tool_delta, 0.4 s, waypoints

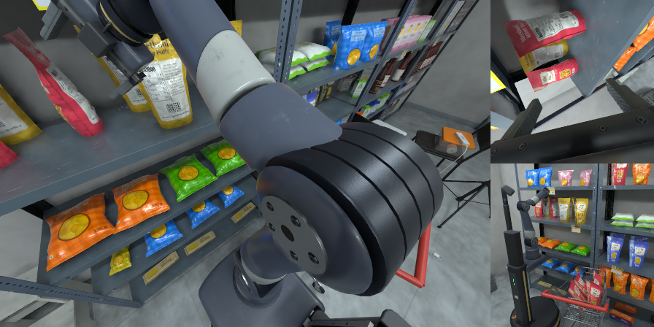R -301 95 350, -86 50 10, 50 86 -5, 106. Base. Head -40 46. Camera 1604, 0 72 70, 100 0 0

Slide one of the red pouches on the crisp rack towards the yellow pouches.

R500500500 B517472360
